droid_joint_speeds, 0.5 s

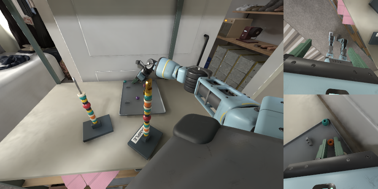R joints 103 50 -80 46 -65 48 -48, 720 -472 24, 59 33 -73, 50 -87 1, 20. L joints 154 48 -85 128 129 -99 84, 318 181 287, 0 0 -100, 0 -100 0, 110. Torso joints 391. Base. Head -43 40. Camera 182 -58 464, 56 -52 -65, -68 -73 0

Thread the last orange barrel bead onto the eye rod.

[0.12, 0.07, -0.03, 0.15, -0.07, 0.07, 0.14, 0.88, 0.00, 0.00, 0.00, 0.00, 0.00, 0.00, 0.00, 0.00, 0.000, 0.000, 0.000, 0.000, 0.00, 0.00]
